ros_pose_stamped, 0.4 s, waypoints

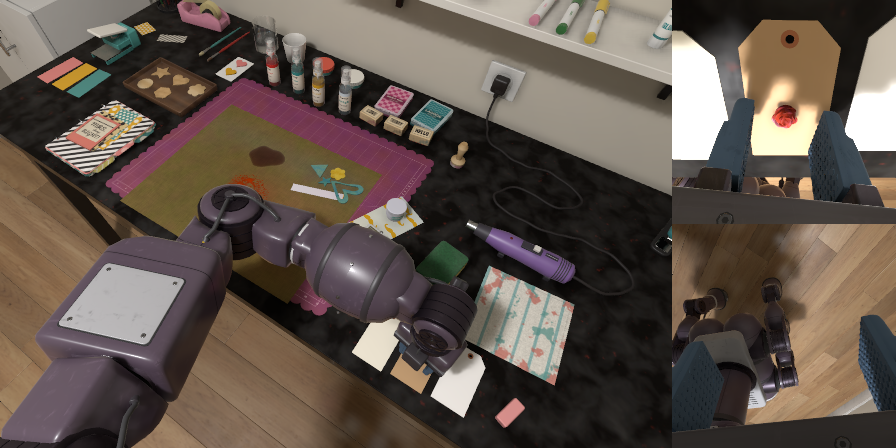R 530 -306 304, 0 0 -100, 0 -100 0, 94. L 677 349 32, 0 0 -100, 57 -82 0, 40. Camera 486 187 726, 12 54 -83, 98 -20 1
right_pose: {position: {x: 0.5303, y: -0.3059, z: 0.3040}, orientation: {x: -1.000, y: -0.001, z: 0.000, w: 0.000}}
right_gripper: {position: 0.0940}
left_pose: {position: {x: 0.6767, y: 0.3491, z: 0.0320}, orientation: {x: 0.955, y: 0.298, z: -0.001, w: 0.001}}
left_gripper: {position: 0.0402}

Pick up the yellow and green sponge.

right_pose: {position: {x: 0.5302, y: -0.3059, z: 0.3041}, orientation: {x: -1.000, y: -0.001, z: 0.000, w: 0.000}}
left_pose: {position: {x: 0.7160, y: 0.4116, z: 0.0641}, orientation: {x: 0.954, y: 0.298, z: -0.001, w: 0.001}}
left_gripper: {position: 0.0938}
